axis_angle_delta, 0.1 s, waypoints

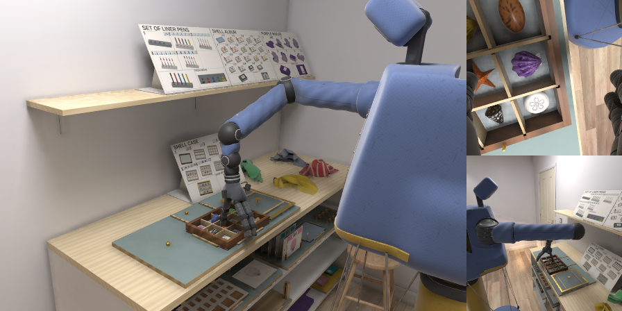R 582 -16 72, -18 8 -98, -91 37 20, 152, tips 0 -93 176, 15 90 178, -15 90 178. Base. Camera -80 1105 772, 50 -81 -30, -85 -53 3

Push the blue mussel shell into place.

position: 0.1 1.0 1.6; rotation: 0.41 0.84 0.35 0.4; gripper: 15.2; thumb: 0.0 0.2 0.1; index: 0.0 0.0 0.0; middle: 0.0 0.0 0.0
base: 0.0 0.0 0.0
